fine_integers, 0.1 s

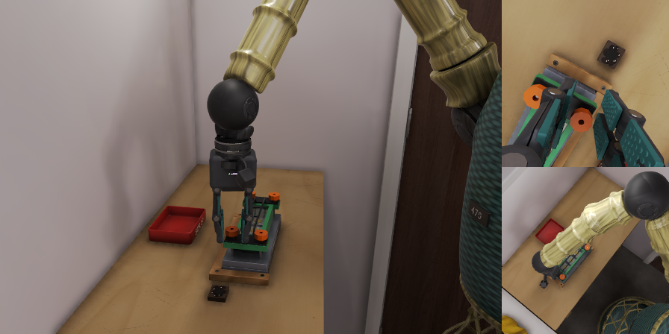R 624 -63 985, 1 0 -100, 100 0 1, 32. Camera 631 663 1364, -5 -94 -34, -100 5 1
62406,-6320,98459,22189,22206,143,3230

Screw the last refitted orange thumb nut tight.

62003,-6361,98423,19457,24649,154,3232
